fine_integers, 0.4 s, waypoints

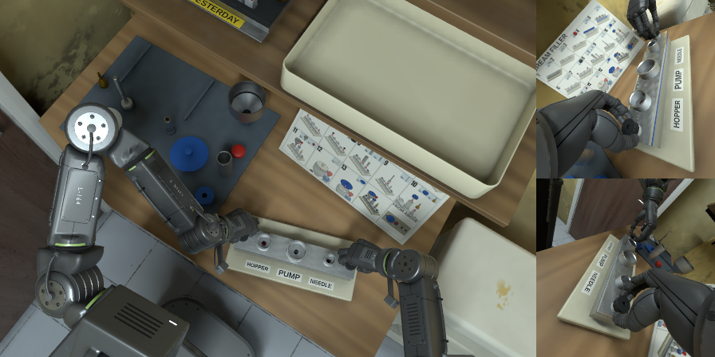R 495 -213 90, -1 0 -100, -15 99 0, 25, tips 13 22 104, 19 60 105, 5 59 105, -8 34 55, -18 33 50. L 389 39 90, -1 0 -100, -93 37 1, 24, tips 13 -21 104, 20 -58 105, 5 -58 105, -8 -34 55, -18 -33 50. Base. Camera 182 -125 1251, 29 17 -94, 60 -80 5
49463,-21320,8985,2300,-31275,46,2486,1282,2165,10383,1946,5956,10485,540,5867,10513,-812,3358,5512,-1798,3275,4956,38942,3921,9013,17602,-25896,-132,2432,1320,-2129,10404,1961,-5792,10527,495,-5849,10508,-844,-3352,5513,-1787,-3293,4954,0,0,0

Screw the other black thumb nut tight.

49432,-21282,9054,6248,-30789,-123,327,1633,5433,9089,1746,4111,9968,458,4029,9833,-812,3358,5212,-1708,3378,4677,38939,3783,9024,20757,-23614,-82,557,1414,-3887,9927,1880,-4884,10349,495,-5039,10238,-842,-3344,5387,-1798,-3290,4820,-1,1,-2
